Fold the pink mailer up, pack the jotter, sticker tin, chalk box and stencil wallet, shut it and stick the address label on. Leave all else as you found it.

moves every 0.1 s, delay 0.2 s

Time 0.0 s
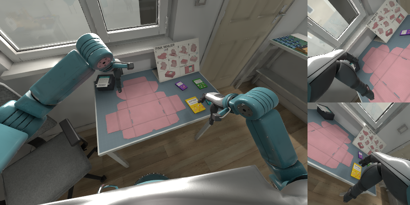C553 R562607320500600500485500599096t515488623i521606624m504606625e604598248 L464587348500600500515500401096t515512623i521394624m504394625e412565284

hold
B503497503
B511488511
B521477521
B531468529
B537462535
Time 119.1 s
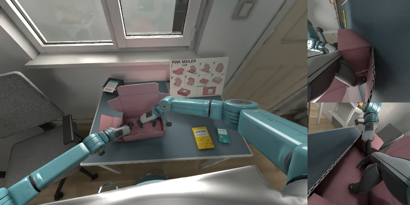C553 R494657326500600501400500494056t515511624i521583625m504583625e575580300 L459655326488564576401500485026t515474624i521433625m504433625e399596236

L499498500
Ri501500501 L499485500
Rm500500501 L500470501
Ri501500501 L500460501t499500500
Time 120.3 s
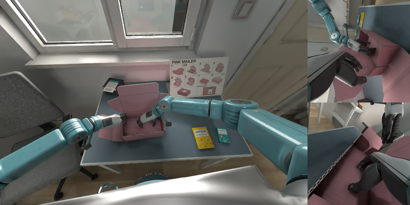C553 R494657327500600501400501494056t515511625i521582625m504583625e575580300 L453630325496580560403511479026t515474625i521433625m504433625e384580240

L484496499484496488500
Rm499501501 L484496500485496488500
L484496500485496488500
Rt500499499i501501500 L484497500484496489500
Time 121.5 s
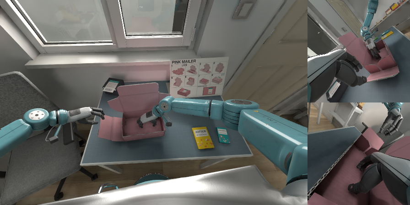C553 R494657327500600501400500494058t515510624i521583625m504583625e575580300 L428629320540590518427543447026t515474625i521433625m504433625e378572236

L493533500500498489500
L499523501501499494500
L500509501500500498500
Lm500498501
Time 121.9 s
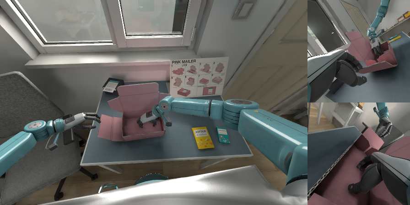C553 R494657327500600501400500494058t515510624i521583625m504583625e575580300 L424639319553582521438554443026t515474625i521433625m504434624e385582236

Ri502501501
Rt500501501 L501502500m500497502
L493502498499499501500
L486504496498498501500m500497502
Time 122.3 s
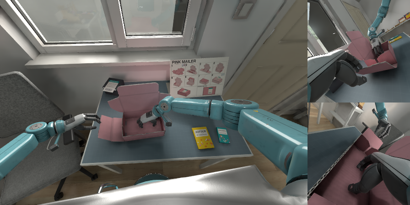C553 R494657327500600501400500494058t515510624i521583625m504583625e575580300 L423639319554582520438555443026t515474625i521433625m504434624e385582236

R505513497t500501500 L487510497
L494517499m500500499
L499513500499500500500m500501499
hold
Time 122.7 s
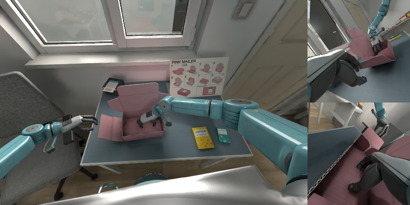C553 R494657327500600501400500494058t515511625i521583626m504583625e575580300 L419643318553582520439553441027t515474625i521433625m504432626e386583236

Rt499501499i501500500 L500501501
hold
Rm500500501 L502500502
L510498504501502500500e499498503
Rt500499500 L520496506503504501500
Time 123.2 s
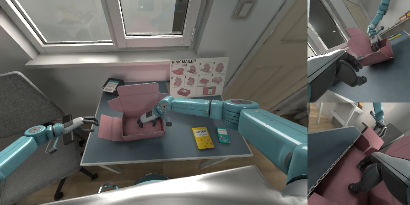C553 R494657327500600501400500494057t515512624i521583625m504583625e575580300 L419644318553583520439553441027t515474625i521433625m504432625e387584236

L525494507505505501500
L526493507506506500500t500502500i500498500m500498500
L524491508507506501500
Rt500499501i500500501 L524489509509507501500
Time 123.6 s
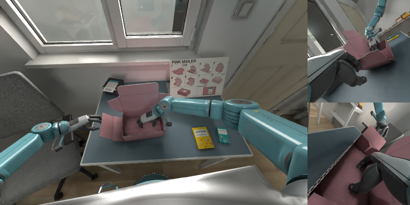C553 R494657327500600501400500494057t515511624i522583625m504583625e575580300 L429642320554582521435556449027t515474625i521432625m504432625e388585238

L524491508511508500500t500503500i500497500m500497500
L525493507513508500500t500501500i500498500m500498500
Rt501498500 L526496507514507499500t500503500i500497500m500497500e511508506
L526498506514505498500i500498500m500497500
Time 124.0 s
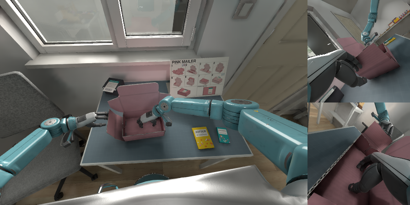C553 R494657327500600501400500494056t515511625i521583626m504583625e575580300 L439637324555578528430562466033t515477625i521429626m504429625e391587241

L526500505514503498500i500498500
L526503505514502498500m500499500
L527506504513500501500i500498500
L525508504511497505500
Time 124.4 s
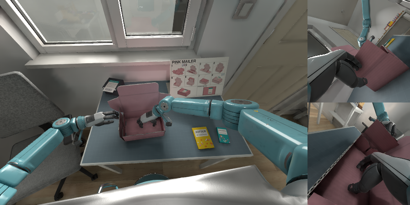C553 R494657327500600501400500494058t515510625i521583626m504583625e575580300 L451637326559570540430569484037t515479625i521428625m504427625e397592242

Rm501501501 L519507503507497510500
Rt500501500 L513506502502498516500
L509507501499499519500e483485505
L507509501498499519500i500497501e483482511
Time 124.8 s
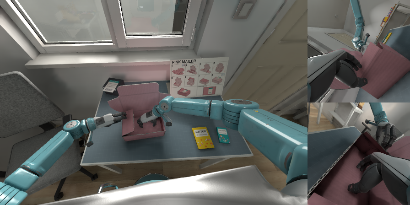C553 R494657327500600501400500494058t515510625i521583626m504583625e575580300 L458639328548572550421560489037t515479625i521428625m504427625e399594240

Ri500501500 L504513501498499519500e486483515
L502516501498500519500e489482518
L500515501497500518500i501501500e489479523
L499511501497500518500e491477526
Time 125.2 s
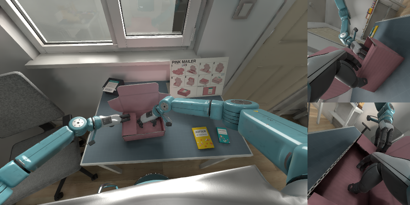C553 R494657327500600501400500494058t515510625i521583626m504583625e575580300 L460644328526584548408536487039t515479625i521424626m504427625e393587246

L500508500497500519500e495480524
Rt499501500i500500499 L500506500497500518500i500502500e501488519
Rm501500501 L499504501498500511500i500503499
hold
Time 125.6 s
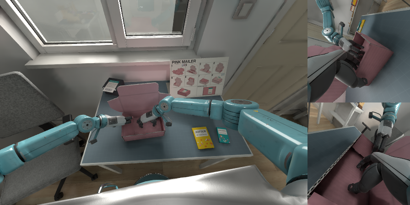C553 R494657327500600501400500494058t515510625i521583625m504583625e575580300 L459648327503589545402510486039t515479625i521425626m504427625e390579255

Ri500499500 Li500504499
Ri499499501
Rt499502499 L499502501
L500504501499500501500t501497500i500501500m500503500
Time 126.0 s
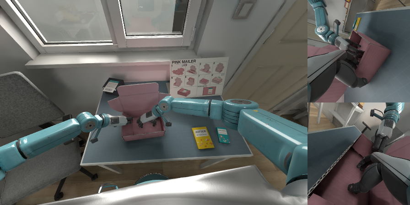C553 R494657327501600501400501494058t515510625i521583625m504583625e575580300 L459648327500590545401507486039t515479625i521425625m504427625e391579256

L502511502499500505500t501495499i500503500m500502500
Rt500500501 L505519502499500507500t501492498i500504499m500502499
Rt500499501 L504521501499500506500t501493498i500505499m500502499
Rm501500502 L502518501t500495499
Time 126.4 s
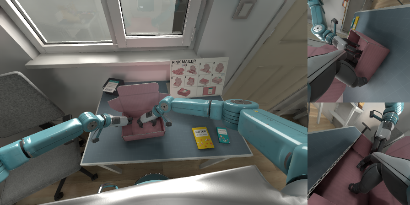C553 R494657327500600501400500494056t515512624i521583625m504583625e575580300 L460652328495590544401501486033t515475624i521426625m504429625e393581257

L500511501t500496500i500503500
Rt501498500 L499505500t500496500i500503500m500501500
Ri500500501 L498502500t500495499i500504500m500502500
Lt501493499i500505500m500503500
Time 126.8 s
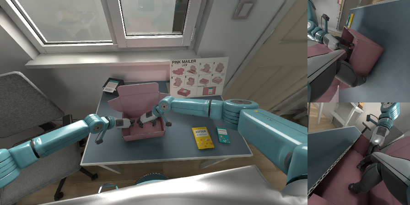C553 R494657327500600501400500494056t515512625i521582625m504583625e575580300 L460656328493590543401499486027t515471624i521429625m504430624e396583258

L498501501t501493498i500506499
L497501501t501491498i500507499m500504499
Rm501501501 Lt501490497i500509498m500505499
L497501501
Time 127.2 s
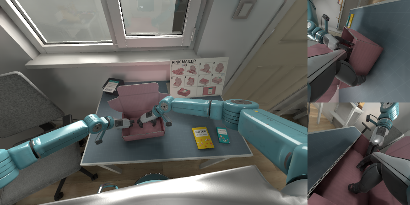C553 R493657327500600501400500494057t515510624i521583626m504583626e575580300 L459656328493590543401499486024t515469623i521429625m504431625e395583257

L496501501t501489497i500510498
Lt501489497i500511498m500506498
Rt500501500m500501501 L495502500t502488497
Lt502487496i499513497m501507498
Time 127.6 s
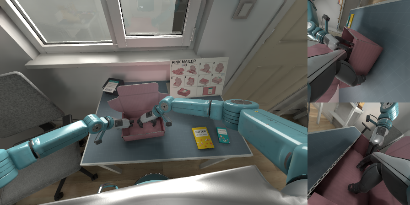C553 R493657327500600501400500494058t515510624i521583626m504583626e575580300 L459656328493590544401500486023t515468623i521429625m504431625e395582257

Ri500500499 Li499514497
Lt502486495i499515496m501508497
Li500515496
Rm500500501 Lt502485495i500516496m500509497
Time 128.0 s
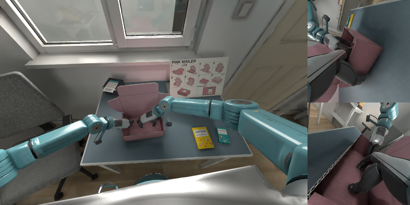C553 R494657327500600501400500494058t515511624i521583625m504583625e575580300 L459656327494590544401500486022t515467623i521429625m504431625e395582257

Rt499501500 Lt502484495
Lt502483494i500515496m500509498
Ri500499501 Lt502482494i499515496
Lt503482493i499515495m500509497
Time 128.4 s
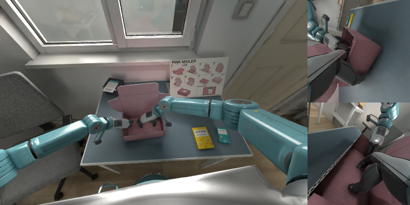C553 R494657327501600501400501494058t515510624i521583625m504583625e575580300 L458657327493590544401499486015t515464622i521434624m504435624e395582257

Lt503481492i499515495
L500500501t503480492i500514495m500508497
Lt503481492i500512496m500507498
Lt504480491i500512496
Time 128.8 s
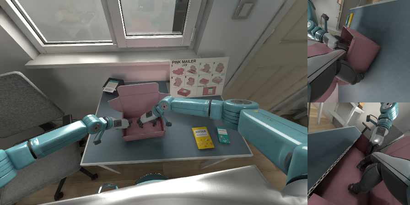C553 R494657327500600501400500494057t515510624i521583625m504583625e575580300 L458657327493590543401499486004t515460621i520441623m504440623e395582257

Lt504479491i499513496m501507498
Rt500501500 L502500500500500497500t504477490i499514495m501508497
L501500500501500493500t504476489i499515494m501509497
L500500500501500490500t505474487i500516493m500510496
L500500501501500489500t505473487i500517493m500511496
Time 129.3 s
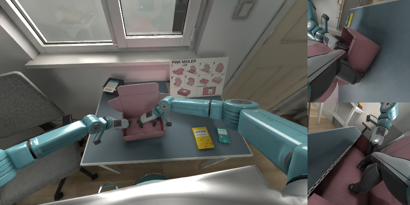C553 R494657327500600501400500494057t515511624i521583625m504583625e575580300 L458657327495590543401501486004t515460622i520441624m505441624e394582257

Rm500501502 L500500501502500489500t505472486i500518492
L499500501502500488500
L500500501501500490500t506472486m501512494
L500499501501500495500
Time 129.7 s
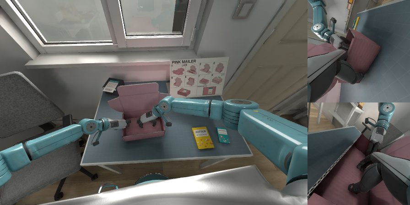C553 R494657327500600501400500494057t515511624i521583625m504583625e575580300 L457657327508589545402516486003t514459622i521442624m504440625e393584253

L502499501500500500500
Rm501502501 L503500501499500506500
Ri500501500 L504500501499500509500m499514493
L504500501498500510500
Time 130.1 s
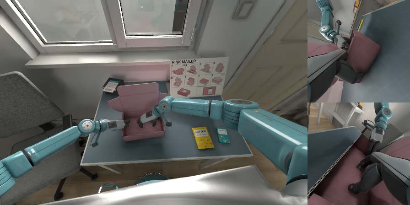C553 R494657327500600501400500494057t515511624i521582625m504583625e575580300 L457657327512588546403521486003t515459622i522442624m505440625e393583253

L504500501498500510500e499484520
Rt501500500 L504500501498500511500e502493513
Ri500500501 L503500501499500509500
Lt506471485m502511494
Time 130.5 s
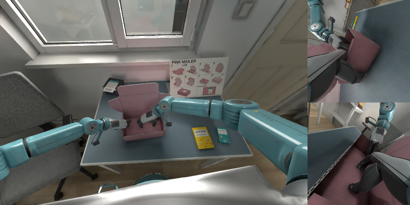C553 R494657327500600501400500494057t515511624i521583625m504583625e575580300 L458657327499590544401506486003t515460622i522442624m503441624e393577260

hold
Rm500502501
hold
Rt499500500 L502501500502500501500t505475488i498514494m500509495
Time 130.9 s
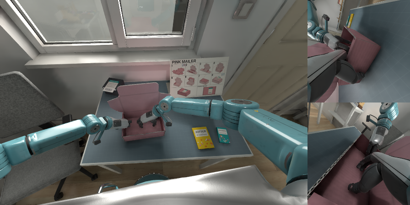C553 R494657327500600501400500494057t516511624i521583626m504583625e575580300 L458656327493590544401499486003t516460623i522442624m504442624e393578260

L502501500507500501500t504478490i498512495m500508496
L502501499510500501500t504481492i499510496m500507497
L502501499512500501500t504482493i500509497
Rt500499500 L502500499513500501500t504483494m500507497
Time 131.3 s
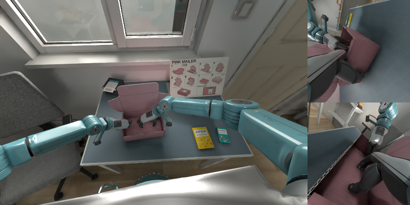C553 R494657327500600501400500494057t515511624i521583626m504583625e575580300 L458656327492587549401499486004t515460623i520442624m504441624e393581257

L502500499513500502500t504484494i500508497
L502501499513500502500i500507497m500506497
L501501499513500502500
Ri501500500m500501501 L501503498514501502500t501483493i499506498
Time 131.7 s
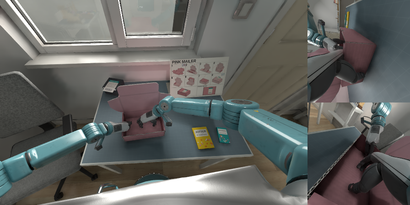C553 R494657327500600501400500494057t515511624i521583626m504583625e575580300 L458656327490577563401499485004t517462624i521442624m504442624e394588247

L501504497515501502500t499483493m500504498
L500506496514501502500t497483493i500504499
Li500506498m500502499
Lt498490497i500503499m500501500
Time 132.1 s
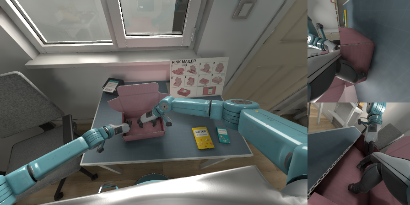C553 R494657327500600501400500494057t515511624i521583625m504583625e575580300 L458655328488568573401499484005t521463624i520444623m504443623e397593240

L500508497t500499500i499500500m500501500
L500509497t500501500i500499500m500499500
Lt500501500i500498500m500498500
L499510498t500501499i500497500m500497500
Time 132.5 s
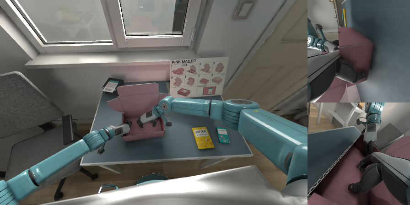C553 R494657327500600501400500494058t515511624i521583625m504583625e575580300 L458654328487566574401499484007t521465625i520443624m504443624e398593240

Rt499499500 L499511498t500501499i500496500m500496500
Ri500499500 L499512498t498506499i500492501m500493501
L498514498t496507499
L497515498t494507499i500495501m500495501
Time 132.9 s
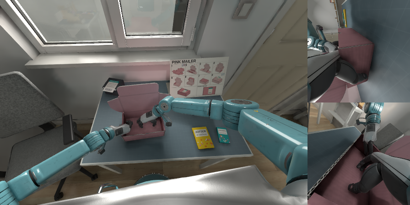C553 R494657327500600501400500494058t515511624i521583625m504583625e575580300 L459655328488566574401500485014t521469624i521440623m504440624e398594240

L496515499t496503500i500498501m500497501
Lt498500501i500499501
hold
hold
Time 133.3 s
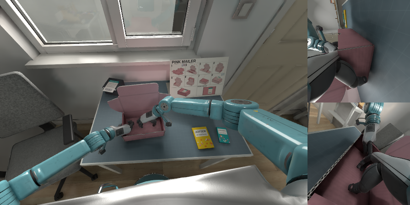C553 R493657327500600501400500494058t515511624i521583625m504583625e575580300 L460655327489566574401500485027t515475624i521434625m504434625e398594240

Lt500499500i500499500
Rt500499500
R505505498 L495509500
R505489498 L495499500
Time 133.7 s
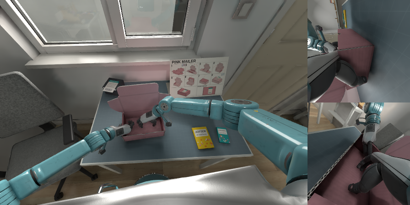C553 R493657327500600501400500494058t515511624i521583625m504583625e575580300 L460655327488567574401500485026t515474625i521433625m504433625e398594240

R504471498t501500500 L495487499506501501500
R501458500t500501500m500498500e512476512 L497474497503501499500
R507457499m500499499 L500462493497500498500
R519458498i500501500m500499499 L500455488492500498500
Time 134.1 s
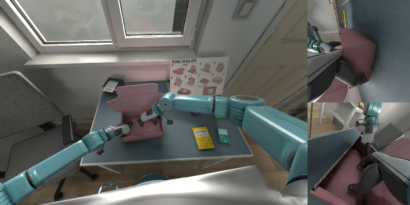C553 R495647326503600501400503494058t515510624i521582625m504584626e579574303 L459649326488566574401499485026t515474625i521432625m504433625e395592238

R531464496502498500500t500498500i500503500m500502499 L500458486488500498500
R541475491506495502500 L497472488484500498500
R547486488509492503500 L494485492482499497500
R550491487511491503500 L493491495481499497500
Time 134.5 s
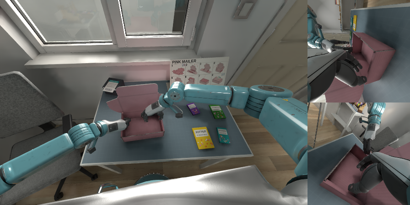C553 R507632324503600505400503491060t515510624i521584625m504585625e594566302 L458634320490578562401499485026t515474625i521432625m504433625e387581242

R550492487511491503500t500499500 L493494497480499497500
R550492487511491504500 L492495498480499497500
R550493487510492504500 L490496497482499497500t500505500i500495500m500495500
R551493486510492503500 L486495495484500497500t500510500i500490500m500489500
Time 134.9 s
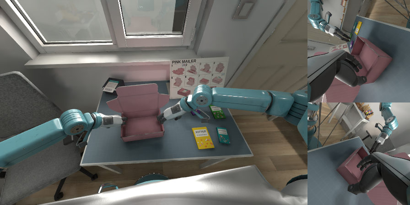C553 R528628319495597522403500478062t515509624i521585625m504585625e615560288 L455631318493592538401499484026t515474625i521432625m504433625e384573249

R541494489509493502500 L477494493490503498500t500515500i500485500m500484500
R521497495505496501500 L462492492499508500500t500514500i500486500m500486500
L449491492506512501500
L444491491508513500500
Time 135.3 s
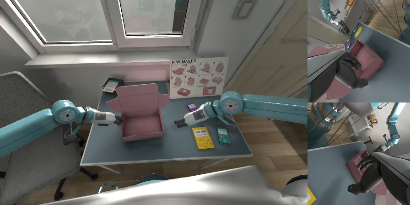C553 R544625315489594533405500469062t515508624i521585625m504585625e627552275 L445628314497597525401499489053t515487625i521419625m504418625e379567248

R500500500500500500500 L455492492507511500500
R500500500 L477496496
hold
R500501501
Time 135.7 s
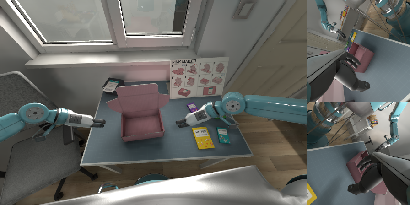C553 R544625315489594533405500469062t515508624i521585625m504585625e628552275 L428625312501594534400500503062t515491625i521415625m504415625e373560238

hold
hold
hold
L501500499
hold
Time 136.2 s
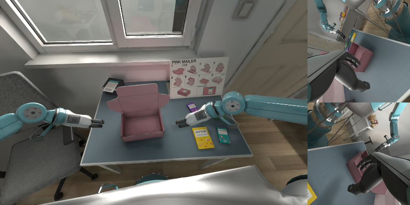C553 R544625315489594533405500469062t515508624i521585625m504585625e627552275 L427625312501594534400499503062t515492625i521414625m504415625e373560238

L501500499
hold
hold
hold
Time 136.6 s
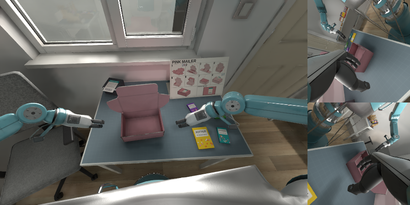C553 R544625315489594533405500469062t515508624i521585625m504585625e627552275 L428625312500594534400499503062t515492625i521414625m504415625e373560238

B501492509
B503477525
B505462541
B507453550
B508452551
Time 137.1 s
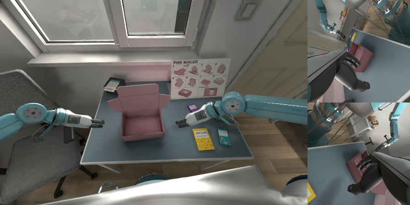C553 R544625315490594533405500469062t515508624i521585625m504585625e630552278 L428625312501594534400500503062t515492625i521414625m504415625e376560236

B506458545
B504472531
B502488513
hold
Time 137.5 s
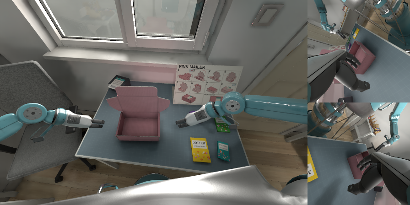C553 R544625315489594533405500469062t515508624i521585625m504585625e627552276 L428625311500594534400499503062t515492625i521414625m504415625e374560237

hold
hold
hold
hold
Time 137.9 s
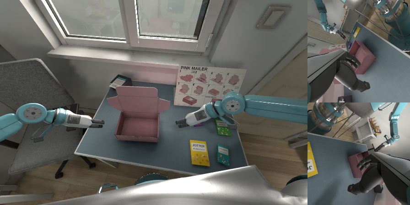C553 R544625315489594533405500469062t515508624i521585625m504585625e628552275 L428625312501594534400499503062t515492625i521414625m504415625e374560238

hold
R509511487495506499500t500497500i500503500m500503500
R518522475490512499500t500492500i500508500m500508500
R522526469488514499500t500486500i500514500m500513500
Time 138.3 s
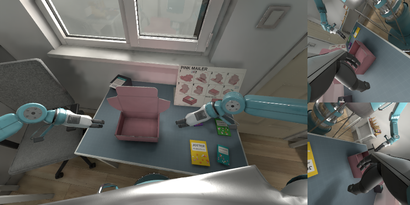C553 R544625315490594533405500470062t515508624i521585625m504585625e628552274 L428625312501594534400499503062t515492625i521414625m504415625e373560238

R522526469488514499500t500483499i500514500m500517500
R522527470488514499500t500486498i500510499m500514500
R523527470488514499500i500507499
R523527470488514498500
